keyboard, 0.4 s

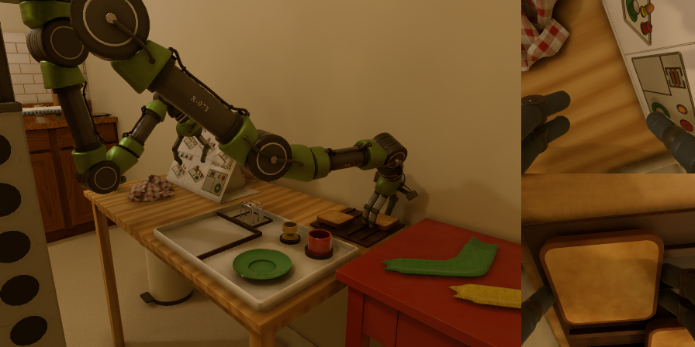R 340 410 972, -15 97 17, -75 0 -66, 84, tips 0 -53 146, 12 49 147, -12 49 147. L -257 289 1255, 0 100 0, 97 0 23, 63, tips 0 41 145, 12 -40 147, -12 -39 147. Base. Camera 1201, 0 27 96, 100 2 0

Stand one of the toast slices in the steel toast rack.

R> r4 w1 x17 thumb 0 5 0 middle 0 -3 0
